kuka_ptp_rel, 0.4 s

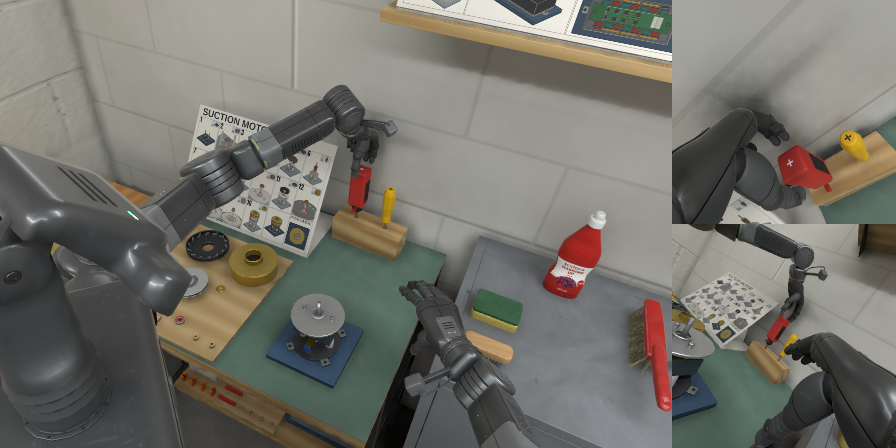R joints 90 9 -122 69 -136 -28 -127, 514 161 153, 5 65 -76, 17 74 65, 96, tips 15 -12 123, 21 106 124, 4 106 125, -13 107 122, -28 104 102. L joints 74 52 -46 56 43 -76 33, 609 563 240, 2 1 -100, -79 -61 -2, 62, tips 15 -8 125, 23 -85 126, 7 -86 126, -10 -40 67, -21 -39 60. Torso joints 316. Base. Camera 94 -280 868, 36 67 -64, 90 -42 7

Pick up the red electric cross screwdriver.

L: PTP_REL {A1 -3.52, A2 0.32, A3 0.17, A4 0.92, A5 -0.49, A6 2.72, A7 1.64}
L: GRIP(65.7)
